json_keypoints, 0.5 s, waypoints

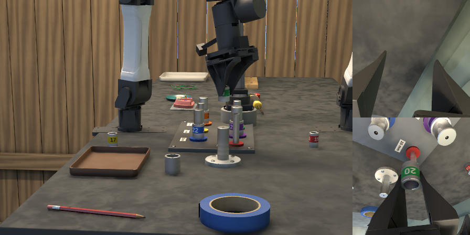R 243 -59 134, 20 15 -97, -59 81 0, 26. L 397 296 112, -1 -1 -100, -3 100 -1, 75. Camera 1617 -162 349, -98 -1 -20, -1 100 0
{"right": {"points": [219.0, -76.6, 250.6, 256.7, -77.3, 134.4, 229.6, -40.1, 134.5]}, "left": {"points": [398.3, 296.8, 231.8, 395.7, 343.3, 111.5, 398.6, 248.3, 112.2]}}

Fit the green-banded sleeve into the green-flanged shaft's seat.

{"right": {"points": [79.3, -32.3, 238.6, 114.8, -26.6, 122.7, 91.8, 1.3, 122.7]}, "left": {"points": [398.3, 296.7, 231.8, 395.6, 343.2, 111.4, 398.5, 248.2, 112.2]}}
